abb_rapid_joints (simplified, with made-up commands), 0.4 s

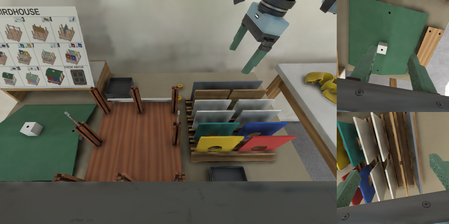R joints 135 40 -101 84 -67 87 -49, 560 -218 1052, -3 19 -98, 100 3 -2, 110. L joints 146 72 -98 107 -74 108 -52, 423 410 1103, -1 1 -100, -100 -2 1, 50. Torso joints 416. Base. Head 0 56. Camera 180 0 1312, 57 0 -82, 0 -100 0
T_ROB_R: MoveAbsJ [134.9,40.0,-101.2,83.9,-66.7,86.7,-48.7], v10, fine, tool0;
T_ROB_R: g_MoveTo 110.0;
T_ROB_L: MoveAbsJ [146.5,72.1,-98.3,107.2,-74.4,107.9,-52.2], v10, fine, tool0;
T_ROB_L: g_MoveTo 50.1;
Set_torso [416.2];
Set_base [0.0,0.0,0.0];
Set_head [-0.1,55.6];

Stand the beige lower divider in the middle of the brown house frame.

T_ROB_R: MoveAbsJ [137.6,38.0,-104.3,82.4,-72.2,91.4,-48.6], v80, fine, tool0;
Set_base [-0.1,0.2,0.0];
